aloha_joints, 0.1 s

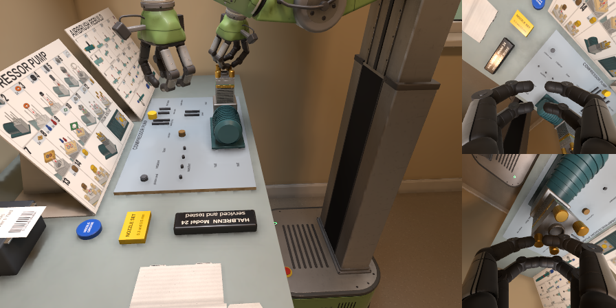R joints -37 -39 63 87 108 142 118, 358 -72 997, 18 -21 -96, 79 62 1, 9, tips 16 -13 132, 18 12 130, -18 5 129, -18 -5 129. L joints 6 -14 69 60 114 155 -121, 490 239 1048, 0 0 -100, 65 -76 0, 15, tips 19 15 131, 18 -16 131, -18 -15 130, -18 15 130. Torso joints 845. Base. Camera 390 846 1278, -4 -83 -55, -100 5 0
[0.098, -0.239, 1.211, 1.042, 1.991, 2.700, -2.114, 0.12, 0.019, 0.015, 0.131, 0.018, -0.016, 0.131, -0.018, -0.015, 0.130, -0.018, 0.015, 0.130, -0.653, -0.683, 1.101, 1.526, 1.877, 2.476, 2.057, 0.07, 0.016, -0.013, 0.132, 0.018, 0.012, 0.130, -0.018, 0.005, 0.129, -0.018, -0.005, 0.129, 0.845, 0.000, 0.000, 0.000]

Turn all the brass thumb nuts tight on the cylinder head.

[0.097, -0.238, 1.210, 1.042, 1.991, 2.700, -2.113, 0.12, 0.019, 0.015, 0.131, 0.018, -0.016, 0.131, -0.018, -0.015, 0.130, -0.018, 0.015, 0.130, -0.648, -0.685, 1.101, 1.526, 1.879, 2.475, 2.052, 0.00, 0.018, 0.007, 0.115, 0.019, -0.016, 0.110, -0.018, -0.019, 0.109, -0.018, 0.019, 0.109, 0.845, 0.000, 0.000, 0.000]
